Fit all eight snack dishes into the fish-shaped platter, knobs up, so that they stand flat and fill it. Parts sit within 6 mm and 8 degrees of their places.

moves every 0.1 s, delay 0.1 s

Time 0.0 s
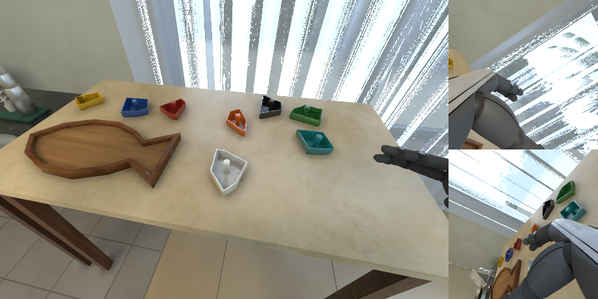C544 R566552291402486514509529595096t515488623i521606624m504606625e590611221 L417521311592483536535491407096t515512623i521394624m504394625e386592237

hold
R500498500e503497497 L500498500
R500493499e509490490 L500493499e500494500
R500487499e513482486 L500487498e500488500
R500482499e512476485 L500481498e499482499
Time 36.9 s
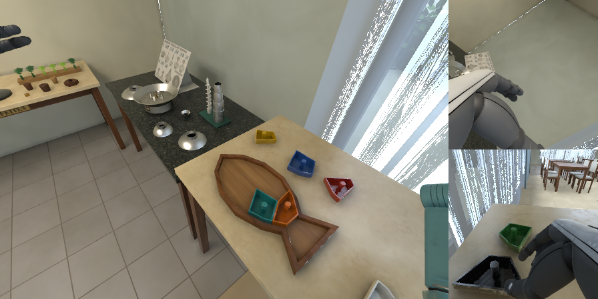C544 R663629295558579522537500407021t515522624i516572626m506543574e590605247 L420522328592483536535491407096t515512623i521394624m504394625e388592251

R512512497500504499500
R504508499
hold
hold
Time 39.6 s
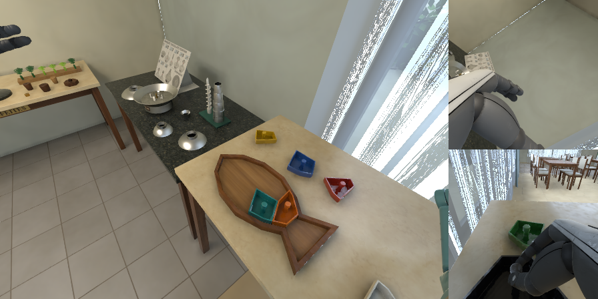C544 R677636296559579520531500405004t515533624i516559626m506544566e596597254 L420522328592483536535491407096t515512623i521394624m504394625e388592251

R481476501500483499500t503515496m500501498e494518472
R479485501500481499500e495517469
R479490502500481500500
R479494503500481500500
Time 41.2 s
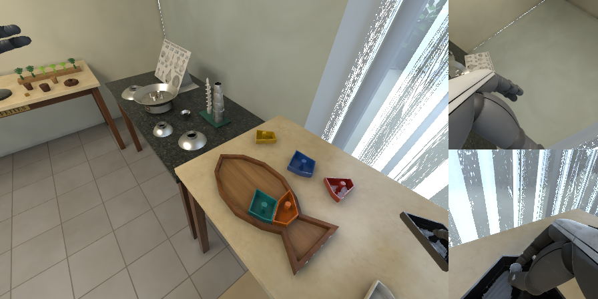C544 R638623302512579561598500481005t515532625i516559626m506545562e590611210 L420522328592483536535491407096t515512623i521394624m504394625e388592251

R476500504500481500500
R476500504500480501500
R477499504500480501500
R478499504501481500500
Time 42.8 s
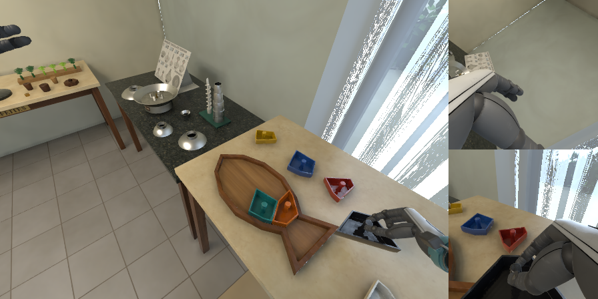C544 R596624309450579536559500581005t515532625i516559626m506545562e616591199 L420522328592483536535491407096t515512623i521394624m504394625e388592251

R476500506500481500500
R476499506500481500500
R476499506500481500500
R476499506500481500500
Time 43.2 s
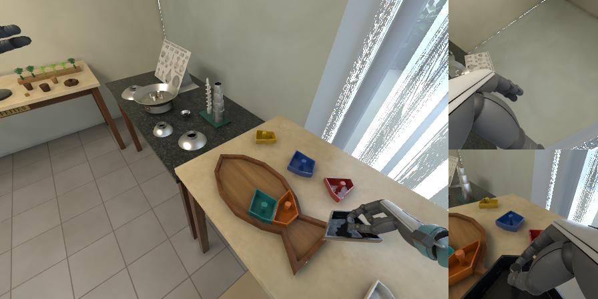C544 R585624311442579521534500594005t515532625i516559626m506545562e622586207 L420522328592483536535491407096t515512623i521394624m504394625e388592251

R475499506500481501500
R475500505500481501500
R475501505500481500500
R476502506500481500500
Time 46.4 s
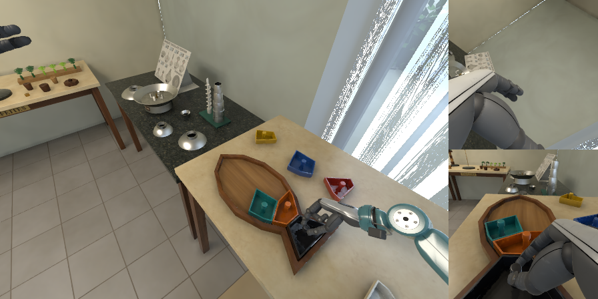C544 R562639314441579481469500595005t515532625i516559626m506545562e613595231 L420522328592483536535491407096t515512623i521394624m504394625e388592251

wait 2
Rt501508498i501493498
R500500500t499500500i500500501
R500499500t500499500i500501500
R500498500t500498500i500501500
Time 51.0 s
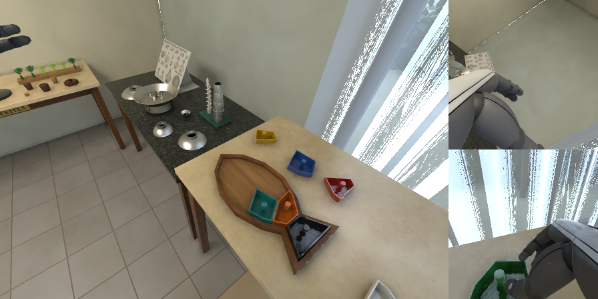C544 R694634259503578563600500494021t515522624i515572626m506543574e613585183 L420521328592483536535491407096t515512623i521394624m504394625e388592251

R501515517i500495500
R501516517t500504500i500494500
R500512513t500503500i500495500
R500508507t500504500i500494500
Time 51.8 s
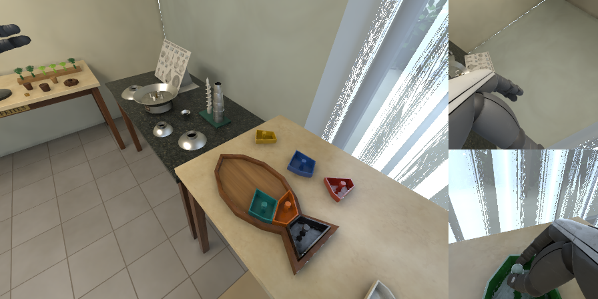C544 R694641267503578563600500494006t515530625i516560626m506543574e614589191 L420521328592483536535491407096t515512623i521394624m504394625e387592251

Rt501509497i501491496m500500498
Rt501516495i502487494m500500497
hold
Rm500500497
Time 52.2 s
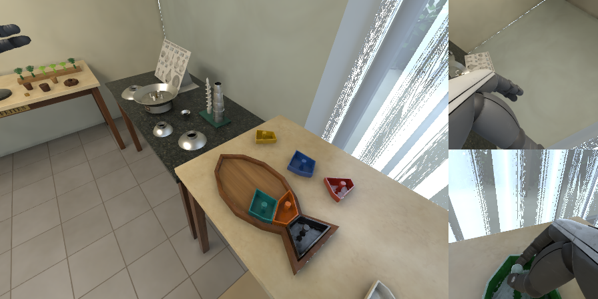C544 R694642267503578563600500494005t515531624i516558625m506544572e614589191 L420521328592483536535491407096t515512623i521394624m504394625e387592251

Rm500500497
Rm500500497
R500499500m500500497
R500495500
R500489500m500500497
R500478500
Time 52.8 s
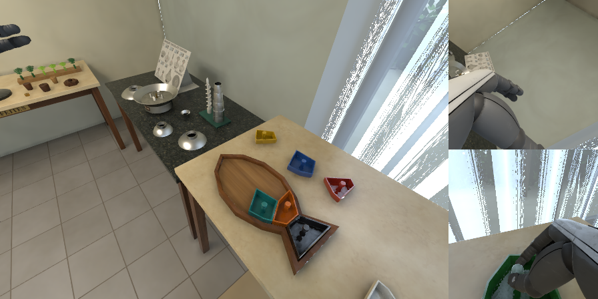C544 R694640267503578563600500494005t515531624i516558625m507544567e614589191 L420521328592483536535491407096t515512623i521394624m504394625e387592251

R500471500t502514496m500500497
R500467500
R500468500
R500475500m500501498
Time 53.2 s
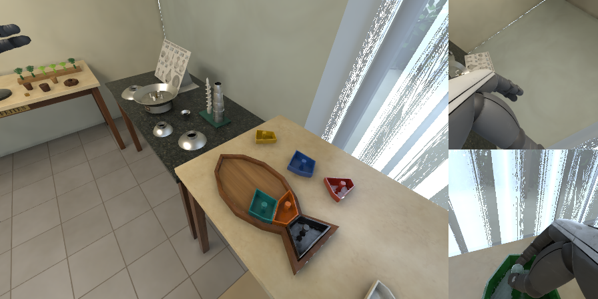C544 R694629267504578563600500494005t515531624i516558625m507544564e615586188 L420521328592483536535491407096t515512623i521394624m504394625e387592251

R500484500
R500492500
hold
hold
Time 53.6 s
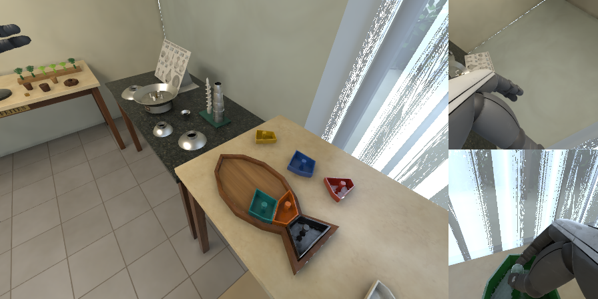C544 R694623267503578563600500494005t515531624i516558625m507545563e616584186 L420521328592483536535491407096t515512623i521394624m504394625e387592251

hold
B502506500
B505515500
R498498501 B509526499
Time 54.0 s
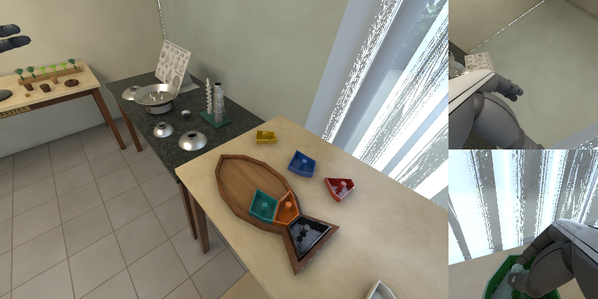C543 R694623267503577563600500494005t515531624i516558625m507545563e616584186 L420521328592483536535491407096t515512623i521394624m504394625e387592251

B513537499
B516546499
B519552499
B520557499
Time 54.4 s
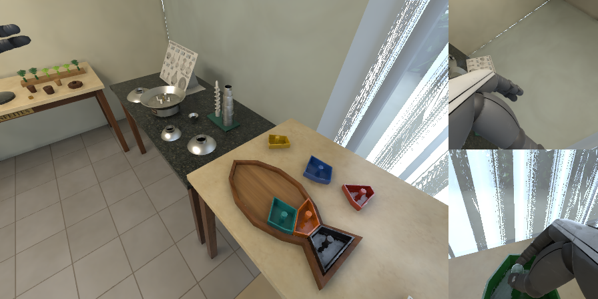C544 R694623267503578563600500495005t515531624i516558625m507545563e618584185 L420521328592483536535491407096t515512623i521394624m504394625e390592250

B521560499
B522562499
B522561499
B521558499
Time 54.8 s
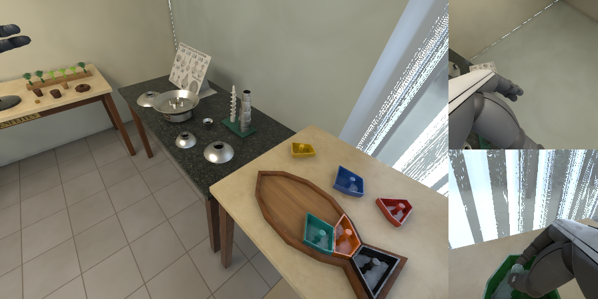C544 R694623267503578563600500494005t515531624i516558625m507545563e619584184 L420521328592483536535491407096t515512623i521394624m504394625e391592250

B519553499
B516547499
B513539499
B510530500
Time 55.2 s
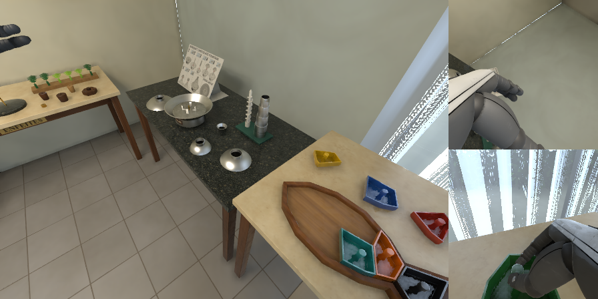C544 R694623267504578563600500494005t515531624i516558625m507545563e618584185 L420522328592483536535491407096t515512623i521394624m504394625e390592250

B507520500
B504509500
hold
hold
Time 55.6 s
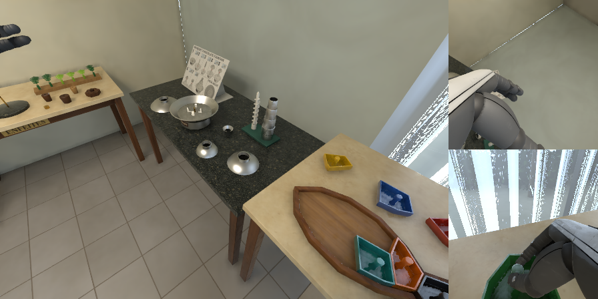C544 R694622267504578563600500494005t515531624i516558625m507545563e616584186 L420522328592483536535491407096t515512623i521394624m504394625e388592251

hold
Rt503514496
hold
hold
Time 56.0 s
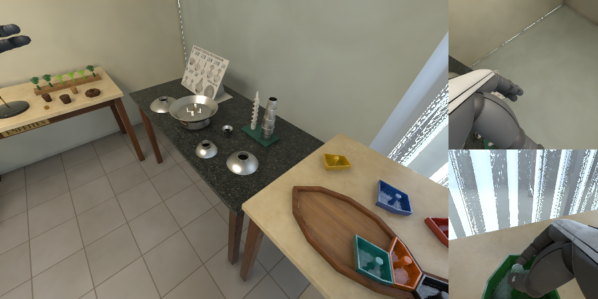C544 R694623267503578563600500494005t515531624i516558625m507545563e616584186 L420521328592483536535491407096t515512623i521394624m504394625e388592251

hold
hold
R494499503500502500500
R486500508500505500500
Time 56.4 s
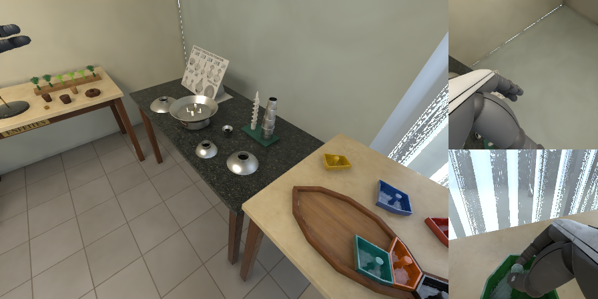C544 R694623267503578563600500494005t516531624i516558625m507545563e616584186 L420521328592483536535491407096t515512623i521394624m504394625e387592251

R474501515500509500500
R464500521500513500500
R456500525500516500500
R451499528500517500500e476531527
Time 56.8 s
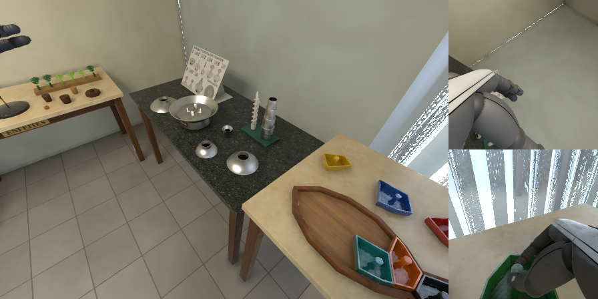C544 R684623272511578562598500482005t516531624i516558625m507545563e609593189 L420521328592483536535491407096t515512623i521394624m504394625e387592252

R450499529500518500500e478528532
R450499529500518500500e478526539
R450500529500518500500e477523544
R449500530500518500500e475519548
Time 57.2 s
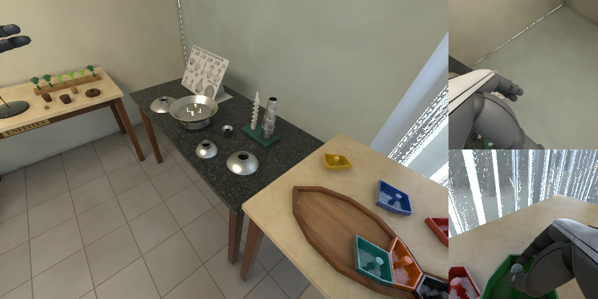C544 R664623284527577557590500457005t516531624i516558625m507545563e599605203 L420521328592483536535491407096t515512623i521394624m504394625e387592251

R449501530499518500500e474515551
R450501530499518501500e472510552
R451501530500518501500e465507554
R450500530500518500500e460502554
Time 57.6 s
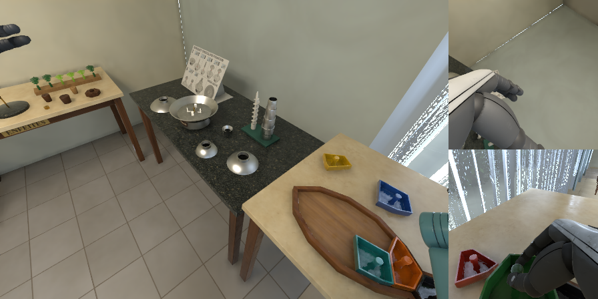C544 R641623297543578547573500432005t516531624i516558625m507545563e588612223 L420521328592483536535491407096t515512623i521394624m504394625e387592251

R449501530499518500500e458497553
R451502529500518500500
R457507526500517500500
R465511521500515500500
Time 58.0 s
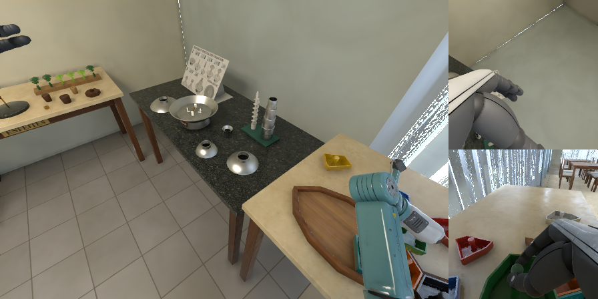C544 R621624309554577534553501415005t516531624i516558625m507545563e571611245 L420521327592483536535491407096t515512623i521394624m504394625e387592251

R478515513500509501500e487491519
R490514505e499497506
R499509500e504500500
R501503500500500500500
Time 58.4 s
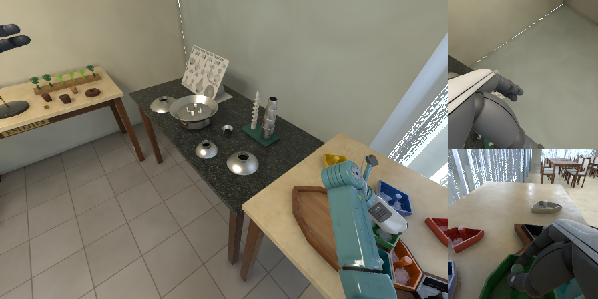C544 R613629314557578527543500410005t516531624i516558625m507545563e564607254 L420521327592483536535491407096t515512623i521394624m504394625e387592251

hold
R499500500
hold
R501500500499499502500
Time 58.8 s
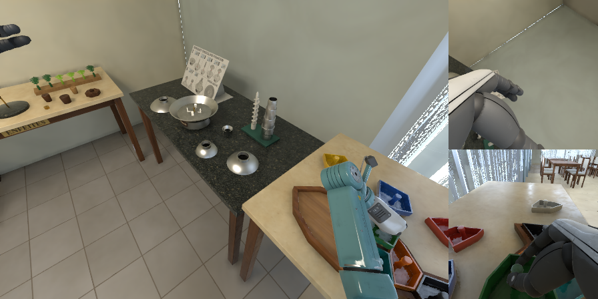C544 R613630314557577527543500410005t516531624i516558625m507545563e565607254 L420521328592483536535491407096t515512623i521394624m504394625e387592251

R502500500498498503500
R502501500497498503500
R502503500497498503500t500514496i502488496
R501504500
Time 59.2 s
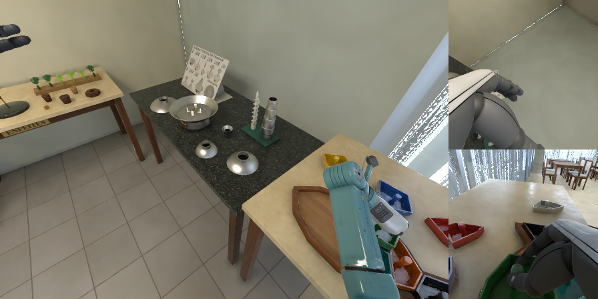C544 R613631314553580526545499411005t516531624i516558625m507545563e565607255 L420521328592483536535491407096t515512623i521394624m504394625e387592251

R500505500
R499505499
R500505499
R500505500
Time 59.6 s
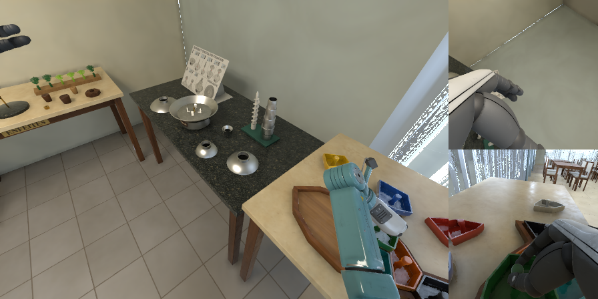C544 R614633314552581526545499411005t515532624i516559625m507545563e566607254 L420521328592483536535491407096t515512623i521394624m504394625e387592251

R500505500
R499505500
R499505500
R500505500
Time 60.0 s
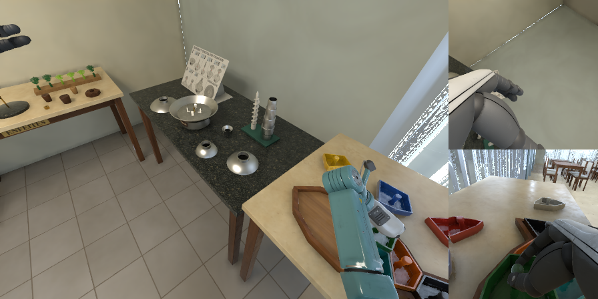C544 R614635314552581526545499411005t515532624i516559625m507545563e565607254 L420521328592483536535491407096t515512623i521394624m504394625e387592251

R500505500
R500505500
R499505500
R500505500
